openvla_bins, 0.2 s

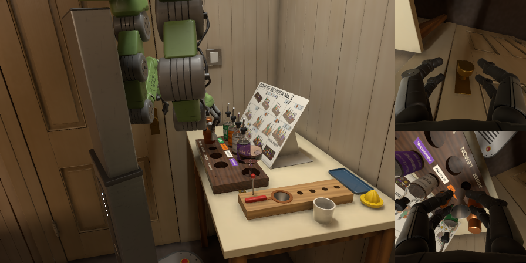R 53 -23 1092, 29 86 42, -90 9 43, 21, tips 19 -20 145, 18 17 145, -18 24 146, -18 -24 146. L -216 -103 1350, -1 81 58, -95 18 -26, 65, tips 18 40 147, 18 -41 147, -18 -40 147, -18 40 147. Base. Camera 529, -7 -93 -36

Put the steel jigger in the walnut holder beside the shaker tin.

126 143 137 128 128 128 42 128 128 128 128 128 128 128 128 128 128 128 128 128 128 128 128 128 128 131 128 128 128 128 128 128 128 128 128 128 128 128 128 128 128
